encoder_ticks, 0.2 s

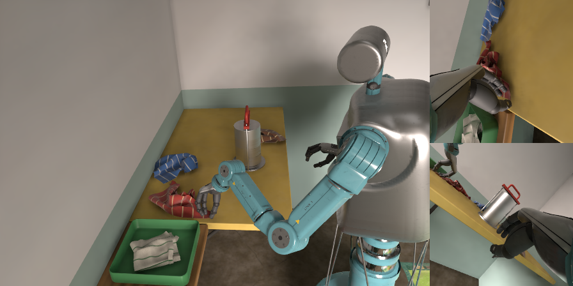R joints -17 68 -56 136 -83 -65 112, 301 -232 25, 66 10 -75, 74 11 67, 29, tips 15 25 124, 21 69 125, 4 69 125. L joints 37 20 -27 100 9 -86 5, 565 224 19, 1 32 -95, -96 27 8, 20, tips 15 -29 124, 21 -64 126, 4 -64 125. Torso joints 251. Base. Camera 24 1076 865, 43 -76 -48, -89 -46 -8
1858,2822,1409,3598,1103,1309,3317,29,15,25,124,21,69,125,4,69,125,2470,2276,1738,3190,2147,1074,2107,20,15,-29,124,21,-64,126,4,-64,125,251,0,0,2048

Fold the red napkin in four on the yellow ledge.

1858,2822,1409,3599,1104,1309,3315,30,15,24,124,21,69,125,4,69,125,2425,2303,1744,3258,2167,1054,2099,20,15,-29,124,21,-64,126,4,-65,126,251,0,0,2048
